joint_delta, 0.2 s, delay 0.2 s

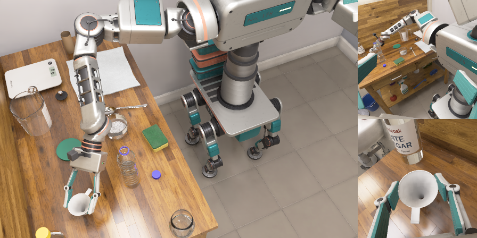R joints 60 106 -75 97 -142 35 56, 485 -863 935, 63 -50 -59, -63 -78 -1, 70. L joints 86 21 -23 94 -85 114 -80, 400 71 1340, -45 -84 -31, -78 54 -32, 144. Torso joints 239. Camera 1026 -745 2018, -54 23 -81, 40 92 -1

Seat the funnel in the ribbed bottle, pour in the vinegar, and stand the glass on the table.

R500500500500500500500496
